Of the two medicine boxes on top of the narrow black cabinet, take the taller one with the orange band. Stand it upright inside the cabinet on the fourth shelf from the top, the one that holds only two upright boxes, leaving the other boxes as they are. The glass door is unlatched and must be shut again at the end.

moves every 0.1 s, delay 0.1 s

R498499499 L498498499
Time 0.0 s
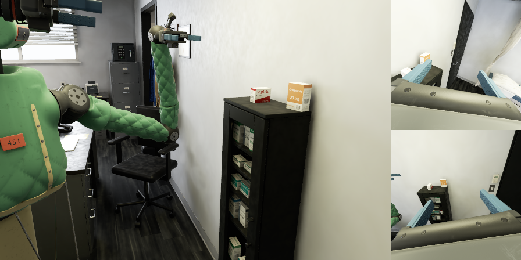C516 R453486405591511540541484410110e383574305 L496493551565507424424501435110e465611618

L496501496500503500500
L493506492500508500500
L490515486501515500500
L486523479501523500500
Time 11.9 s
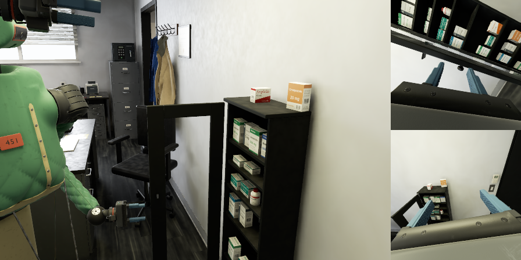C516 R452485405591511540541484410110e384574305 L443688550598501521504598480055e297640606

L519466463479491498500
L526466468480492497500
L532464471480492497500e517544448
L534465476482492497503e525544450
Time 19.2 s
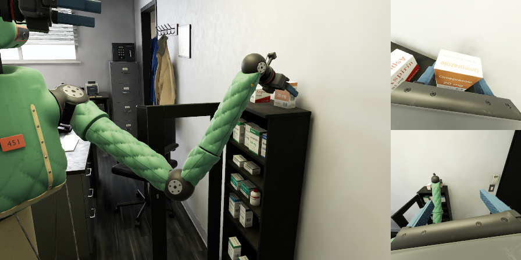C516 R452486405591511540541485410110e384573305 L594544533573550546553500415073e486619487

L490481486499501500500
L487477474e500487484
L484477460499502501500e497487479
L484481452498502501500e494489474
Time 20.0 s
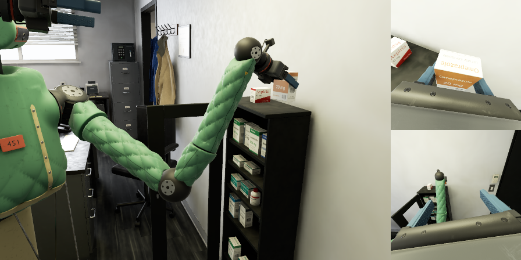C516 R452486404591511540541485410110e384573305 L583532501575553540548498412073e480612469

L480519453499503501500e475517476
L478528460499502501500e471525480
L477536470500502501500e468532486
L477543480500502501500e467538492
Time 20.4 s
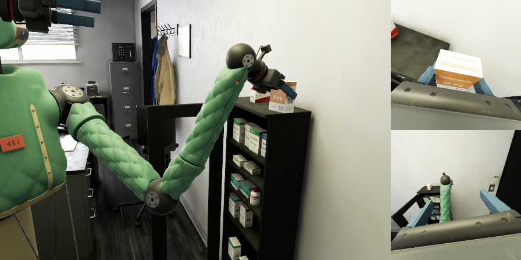C516 R452485405591511540541485410110e384573305 L575542482576554536545497411073e468622460

L478549490500502501500e465542498
L480551498500502501500e466542503
L481551504500502501500e466541507
L482553509e468544517
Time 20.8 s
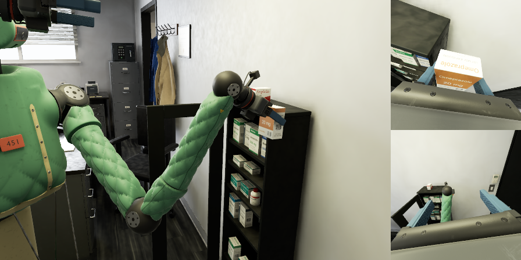C516 R452486405591511540541485410110e384573305 L566564477576555534542498409073e453641461

L483551513501501500500e476546534
L484551515501502500500e475544535
L485552517e469539527
L485552517500501501500e464534521
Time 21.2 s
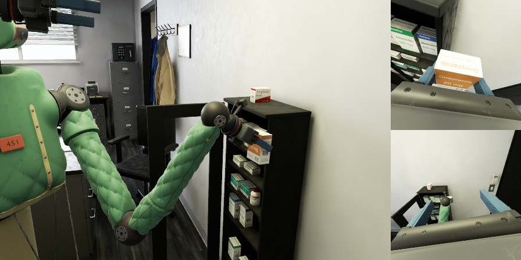C516 R452486405591511540541485410110e384573305 L559586482577554533540499408073e441659473

L486552518500501501500e462532521
L487549519500502500500e463529521
L487551521e462529523
L488552522500501500500e465528531
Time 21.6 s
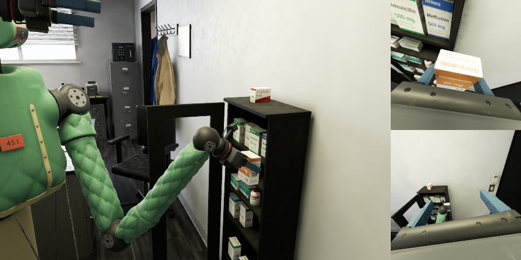C516 R452486405591511540541485410110e384573305 L553609489578555531538500407073e424673483

L489551522501501500500e467527538
L490552522501501500500e466524536
L490550522500501499500
L491551522500501499500
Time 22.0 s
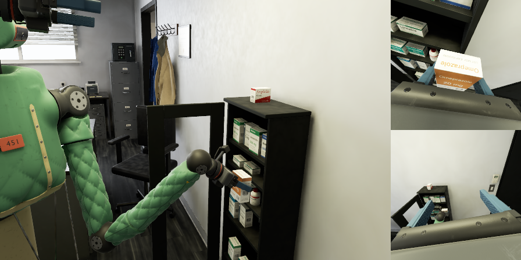C516 R452485405591511540541485410110e384573305 L548631498578554531537500407073e408683497

L492551523500502499500
L494550522e469512528
L496551523500501499500e472510528
L498552524500501499500e474508526
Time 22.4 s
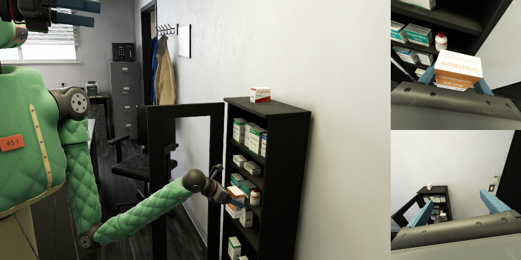C516 R452485405591511540541485410110e384573305 L545653507580553529535500406073e393689509

L500551524500501498500e478507524
L503550523501501498500
L508548521
L512542517500501499500
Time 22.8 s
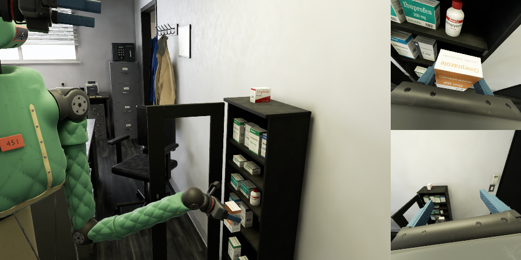C516 R452486405591511540541485410110e384573305 L546676517581551529533500406073e384691519

L512531513
L509521510
L506510505
hold
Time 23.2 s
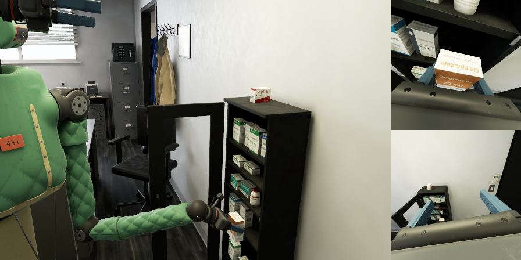C516 R452486405591511540541485410110e384573305 L551688522582550528533500406073e385691522

hold
hold
L499499502
hold
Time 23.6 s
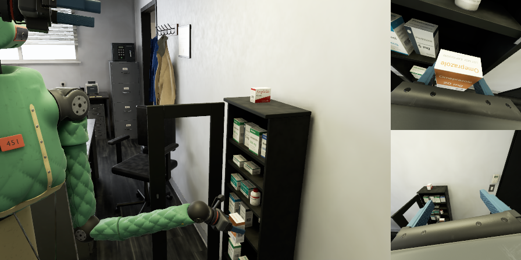C516 R452486405591511540541485410110e384573305 L552688522582550528533500406073e385691522

L502499502500500499500
L508499503
L516500507
L525501511
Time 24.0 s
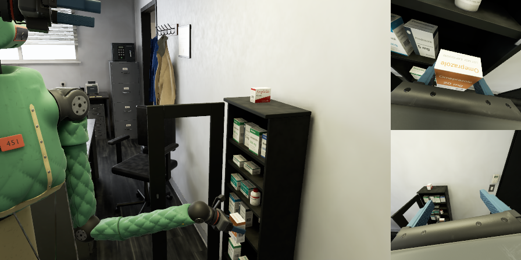C516 R452485405591511540541485410110e384573305 L554688522582549528533500406073e388691523

L532500513
L533500512500500500500
L532498512
L525499510
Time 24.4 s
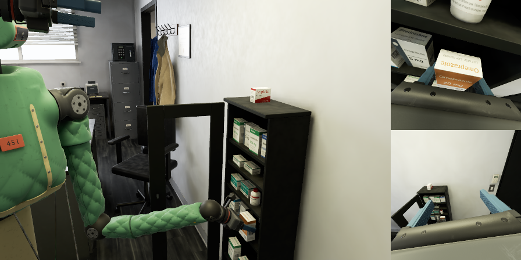C516 R453486405591511540541485410110e384573305 L568689527582550529533500406073e401689526

L519499508
L513502506
L508504504
L504506503
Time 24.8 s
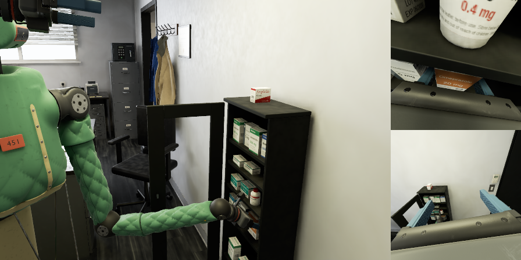C516 R452485405591511540541485410110e384573305 L576690530582549529533500406073e407688527

L502505502500500500525
hold
hold
hold
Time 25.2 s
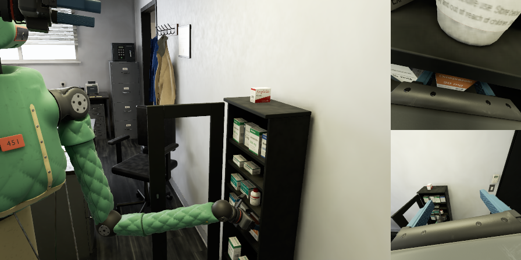C516 R452486405591511540541485410110e384573305 L577692530582550529533500406097e408688527

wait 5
L499498500
hold
hold
L493498498e499500500
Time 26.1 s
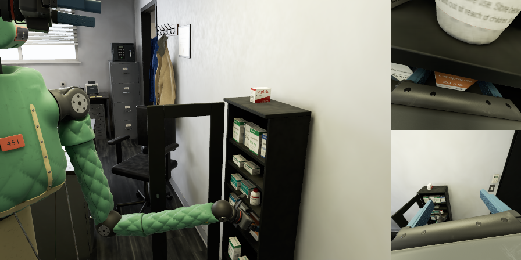C516 R452486405591511540541485410110e384573305 L576692530582550529533500406098e408688527

L484497495
L473496492
L463495488
L455494485
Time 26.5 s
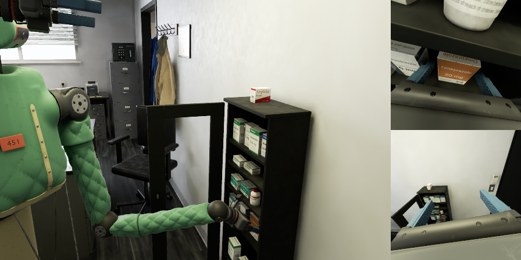C516 R452486405591511540541485410110e384573305 L568691527582550528533500406098e398690525

L451493484
L449495485501501500500
L447498488502501500495
L447500492503502501500
